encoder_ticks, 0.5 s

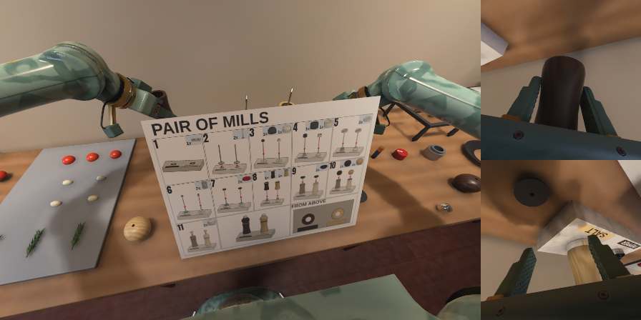R joints 75 71 -64 101 121 -71 -11, 541 -317 86, 35 50 -79, -81 58 0, 69. L joints 106 44 -93 101 97 -65 43, 606 138 136, 48 -36 -80, 60 80 0, 51. Torso joints 281. Base. Head -9 51. Camera 165 -13 431, 62 -10 -77, -16 -99 0
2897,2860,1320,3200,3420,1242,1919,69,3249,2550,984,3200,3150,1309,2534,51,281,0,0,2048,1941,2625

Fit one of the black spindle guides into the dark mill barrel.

2813,2971,1292,3294,3231,1431,2081,69,3277,2436,1069,3096,3374,1235,2277,41,281,0,0,2048,1942,2624
